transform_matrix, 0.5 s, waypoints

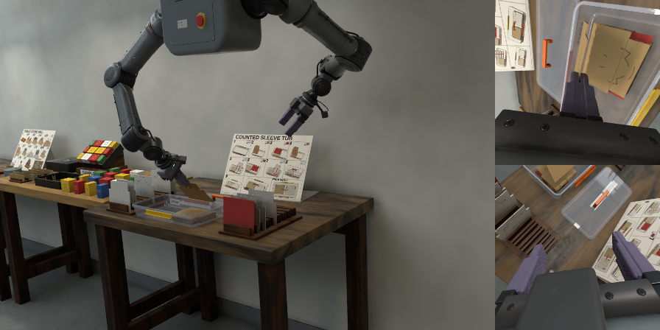R 389 71 1141, -39 56 -74, 53 79 32, 94. L 56 308 960, 67 8 -74, -74 -8 -67, 0. Base. Camera -1108 -1337 1398, 66 73 -19, 73 -68 -6
right matrix: -0.757 0.528 -0.386 0.389 0.265 0.787 0.557 0.071 0.598 0.319 -0.735 1.141; gripper: 0.094
left matrix: 0.118 -0.737 0.666 0.056 -0.993 -0.084 0.082 0.308 -0.005 -0.671 -0.742 0.960; gripper: 0.000
base: 0.000 0.000 0.000

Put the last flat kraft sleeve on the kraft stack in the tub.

right matrix: -0.757 0.528 -0.386 0.390 0.265 0.787 0.557 0.072 0.598 0.319 -0.735 1.141
left matrix: 0.116 -0.739 0.663 0.056 -0.993 -0.082 0.082 0.308 -0.007 -0.669 -0.744 0.936
